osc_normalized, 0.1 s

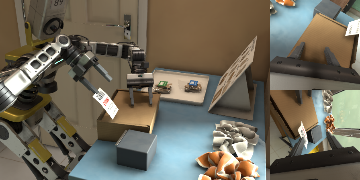R 424 -198 221, 74 5 -67, 66 5 75, 70. L 527 -49 100, 33 -64 -69, -90 -43 -2, 64. Base. Camera 930 -1190 717, -32 85 -42, 93 36 1

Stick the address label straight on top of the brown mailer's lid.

[0.000, 0.000, 0.000, 0.000, 0.000, 0.000, -0.27, 0.038, 0.018, -0.001, 0.004, -0.003, -0.013, -0.17, 0.000, 0.000, 0.000]
